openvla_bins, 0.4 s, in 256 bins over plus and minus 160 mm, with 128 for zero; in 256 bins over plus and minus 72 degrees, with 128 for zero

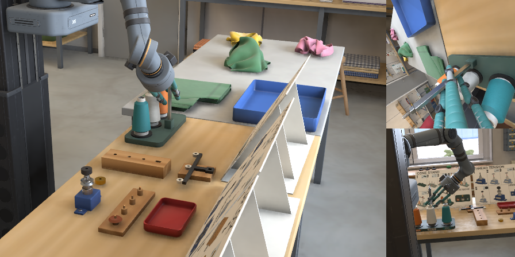R -74 -103 1757, 20 34 92, 29 88 -38, 35. Base. Camera 682, 3 -93 -37

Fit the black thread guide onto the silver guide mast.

123 118 102 128 128 128 70 128 128 128
